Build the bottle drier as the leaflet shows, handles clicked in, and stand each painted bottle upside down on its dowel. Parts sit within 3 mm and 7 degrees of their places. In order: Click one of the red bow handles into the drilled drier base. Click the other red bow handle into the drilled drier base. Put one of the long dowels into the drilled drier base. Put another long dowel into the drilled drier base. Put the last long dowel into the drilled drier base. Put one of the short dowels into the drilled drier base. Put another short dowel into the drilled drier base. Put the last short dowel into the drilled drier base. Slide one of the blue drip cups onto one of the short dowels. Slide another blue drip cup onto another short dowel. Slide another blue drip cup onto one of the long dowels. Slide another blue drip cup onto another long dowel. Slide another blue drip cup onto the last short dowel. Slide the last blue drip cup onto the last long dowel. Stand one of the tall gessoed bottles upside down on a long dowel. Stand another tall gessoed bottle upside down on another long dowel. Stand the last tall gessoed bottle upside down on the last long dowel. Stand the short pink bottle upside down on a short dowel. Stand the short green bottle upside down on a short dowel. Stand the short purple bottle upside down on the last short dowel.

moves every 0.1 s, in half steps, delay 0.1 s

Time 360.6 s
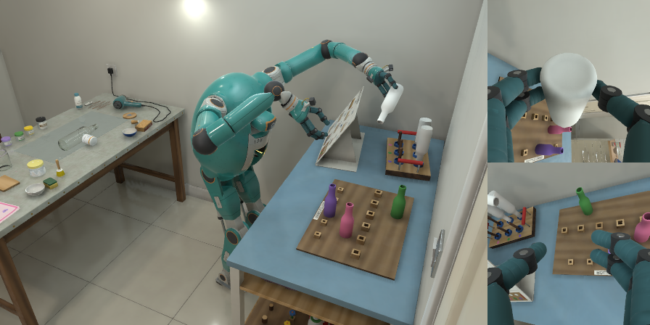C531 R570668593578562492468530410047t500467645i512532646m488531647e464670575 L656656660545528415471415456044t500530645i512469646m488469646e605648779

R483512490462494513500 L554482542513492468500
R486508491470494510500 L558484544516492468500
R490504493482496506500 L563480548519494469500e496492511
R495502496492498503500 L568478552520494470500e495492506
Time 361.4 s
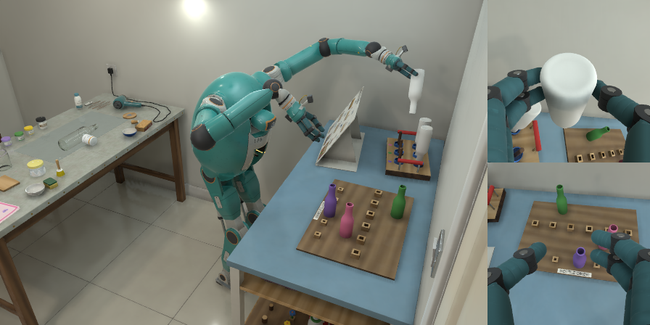C531 R566670590573564478472500404047t500467645i512532646m488531647e463666576 L685648683564528428445452432044t500530645i512469646m488469646e603647783

L580494561534500489500
L574506557536502491500
L566524553537502493500
L558546544534502492500
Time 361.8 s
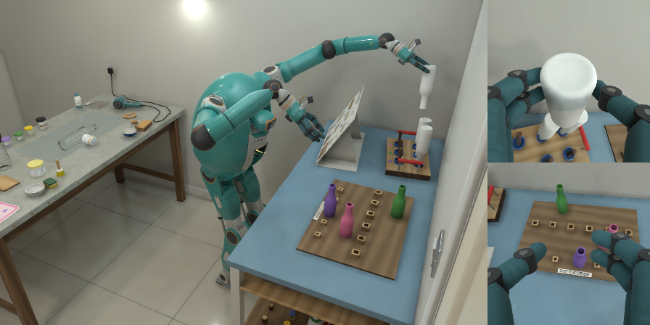C531 R566670590573564478472500404047t500467645i512532646m488531647e463667576 L700648695565539435442472424044t500530645i512469646m488469646e606648776

L541560532528502491500
L525568521523502491500
L513560510516502491500
L505546504511500494500
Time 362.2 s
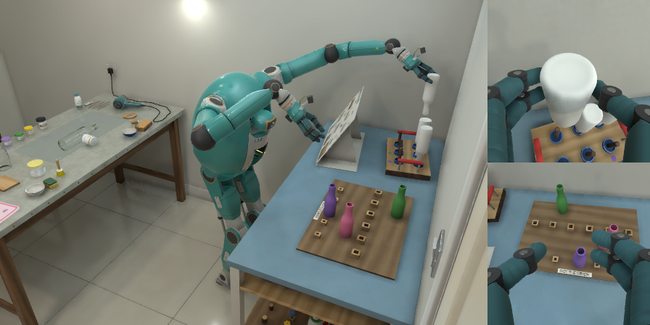C531 R566670590573564478472500404047t500467645i512532646m488531647e463667576 L710662702567550444439494421044t500530645i512469646m488469646e608651771

L501530502506500495500e499500508
L500516500
L498506501502500499500
hold
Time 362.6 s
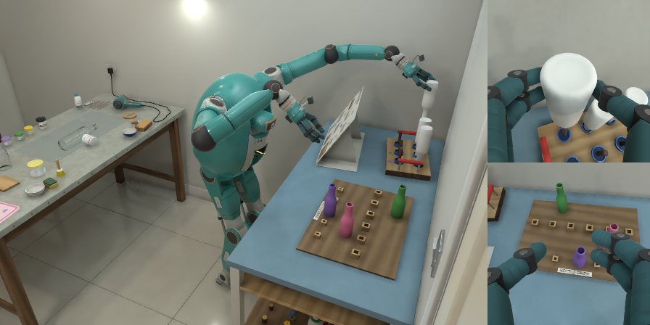C531 R566671590573564478472500404047t500467645i512532646m488531647e463667576 L711669703568550446438499421044t500530645i512469646m488469646e609653773

hold
hold
R500500500
L500506500
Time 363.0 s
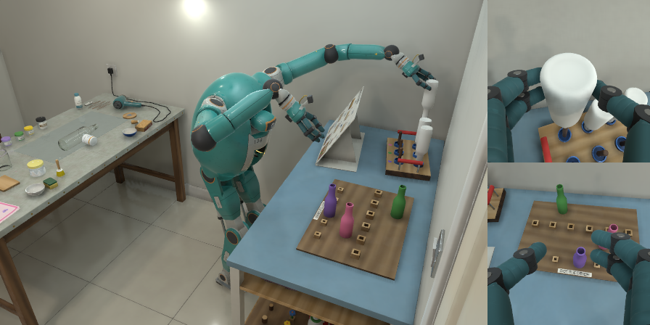C531 R566670590573564478472500404047t500467645i512532646m488531647e463667576 L710668703568550447438500421044t500530645i512469646m488469646e608652773

L497518500501500502500i500518496m500520494
L497528500
L497532500500500503500
L498532501
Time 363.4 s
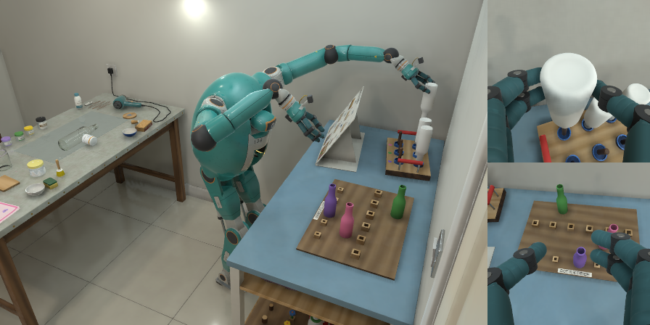C531 R566670590573564478472500404047t500467645i512532646m488531647e463667576 L710673702568551447438500421044t500530645i512469646m488469646e609653774

L498530501
L500520503
L500510503
L500500500
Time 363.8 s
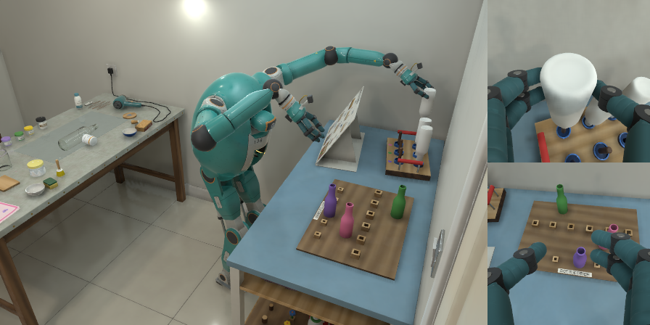C531 R566670590573564478472500404047t500467645i512532646m488531647e463667576 L710679703567551447439499421044t500530645i512469646m488469646e609655775

hold
hold
L500520500
L498544501
L498564501
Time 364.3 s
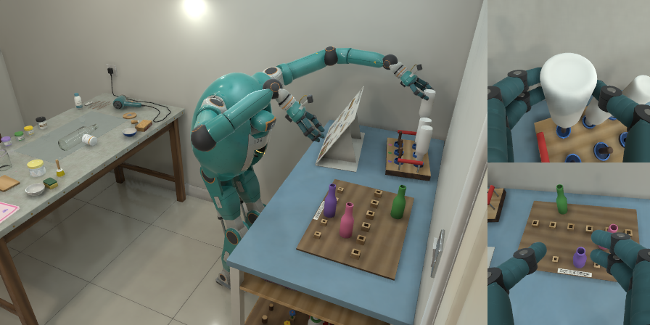C531 R566670590573564478472500404047t500467645i512532646m488531647e463667576 L710682703567551447438499421044t500530645i512469646m488469646e609656775

L500570500500500500500
L500572500
L498566501
L498552501
